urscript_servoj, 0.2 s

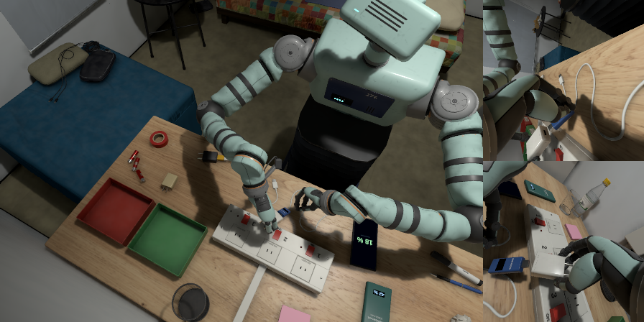R joints 68 46 -32 107 91 -93 43, 573 -90 82, -3 5 -100, 72 70 2, 22, tips 5 24 103, 22 63 106, 5 54 105. L joints 82 46 -58 108 113 -70 -42, 483 -17 51, 34 -20 -92, 59 81 4, 0, tips 11 -41 102, 20 -38 104, 5 -46 107. Torso joints 118. Camera 856 -23 881, -45 -23 -86, -46 89 0
servoj([1.1787, 0.8097, -0.5595, 1.8605, 1.5959, -1.6195, 0.7527]) # right
rq_move(185) # right
set_thumb([0.005, 0.024, 0.103]) # right
set_index([0.022, 0.063, 0.106]) # right
set_middle([0.005, 0.054, 0.105]) # right
servoj([1.4235, 0.7964, -1.0182, 1.8825, 1.9719, -1.2297, -0.7380]) # left
rq_move(255) # left
set_thumb([0.011, -0.041, 0.102]) # left
set_index([0.020, -0.038, 0.104]) # left
set_middle([0.005, -0.046, 0.107]) # left
set_torso([0.118])

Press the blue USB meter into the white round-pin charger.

rq_move(232) # right
set_thumb([0.014, 0.051, 0.092]) # right
set_index([0.018, 0.042, 0.100]) # right
set_middle([0.005, 0.044, 0.100]) # right
set_thumb([0.014, -0.038, 0.102]) # left
set_index([0.021, -0.040, 0.105]) # left
set_middle([0.005, -0.042, 0.105]) # left
